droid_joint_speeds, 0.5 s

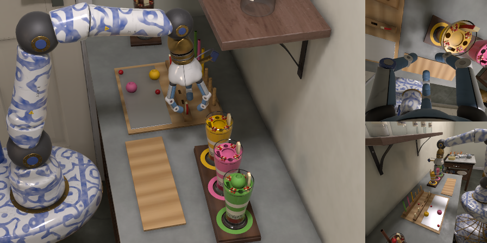R joints -7 6 -2 96 -2 70 107, 487 32 1030, 13 -2 -99, -20 -98 -1, 43, tips 0 -29 147, 26 15 147, -26 15 146. Torso joints 424. Base. Camera 207 -1151 2053, 16 73 -67, 98 -21 0

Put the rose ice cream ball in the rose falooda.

[-0.39, 0.01, 0.31, 0.22, -0.08, -0.03, 0.28, 0.70, 0.000, 0.000, 0.000, 0.000, 0.000, 0.000, 0.000, 0.000, 0.000, 0.000, 0.000, 0.000, 0.000]
